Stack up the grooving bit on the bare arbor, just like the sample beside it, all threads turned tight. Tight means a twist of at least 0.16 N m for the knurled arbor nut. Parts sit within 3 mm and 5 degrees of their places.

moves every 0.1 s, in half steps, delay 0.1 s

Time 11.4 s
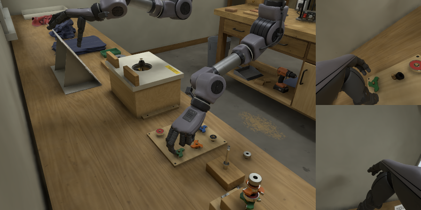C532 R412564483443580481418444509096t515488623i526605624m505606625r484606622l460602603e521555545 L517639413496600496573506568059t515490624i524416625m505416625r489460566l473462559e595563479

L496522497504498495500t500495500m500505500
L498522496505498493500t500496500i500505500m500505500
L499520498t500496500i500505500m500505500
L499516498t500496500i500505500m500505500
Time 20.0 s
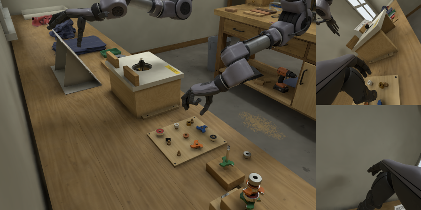C532 R412564483443580481418444509096t515488623i526605624m505606625r484606622l460602603e521555545 L531633456471595490585521451044t515483624i523424626m505424625r489459566l473463560e623559491

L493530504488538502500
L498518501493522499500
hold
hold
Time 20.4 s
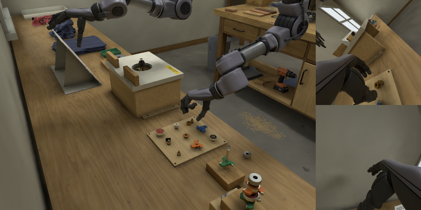C532 R412564483443580481418444509096t515488623i526605624m505606625r484606622l460602603e521555545 L531637457469595490574518435044t515483624i523424626m505424625r489459566l473463560e620561487

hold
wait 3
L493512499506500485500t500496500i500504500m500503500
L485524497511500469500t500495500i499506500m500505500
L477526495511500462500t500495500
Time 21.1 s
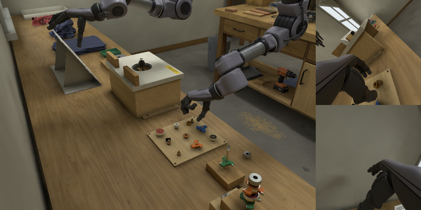C532 R412565483444580481418444509096t515488623i526605624m505606625r484606622l460602603e521555545 L530639457476597493576514436041t515482624i523426626m505425625r489459566l473463560e614562486

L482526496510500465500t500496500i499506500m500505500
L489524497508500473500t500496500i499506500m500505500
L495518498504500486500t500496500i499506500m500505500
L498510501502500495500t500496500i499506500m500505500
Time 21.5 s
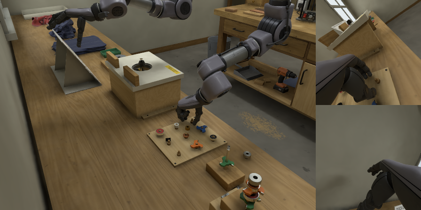C532 R412564483443580481418444509096t515488623i526605624m505606625r484606622l460602603e521555545 L528644456499600500577501436029t515477624i522433626m505432625r489459566l473463560e602563483

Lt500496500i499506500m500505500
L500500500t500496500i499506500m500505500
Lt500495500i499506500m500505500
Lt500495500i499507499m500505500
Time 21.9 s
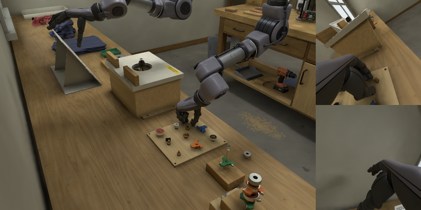C532 R412564483443580481418444509096t515488623i526605624m505606625r484606622l460602603e521555545 L528645456500600500577500437018t515472624i522441626m505438625r489459566l473463560e601563483

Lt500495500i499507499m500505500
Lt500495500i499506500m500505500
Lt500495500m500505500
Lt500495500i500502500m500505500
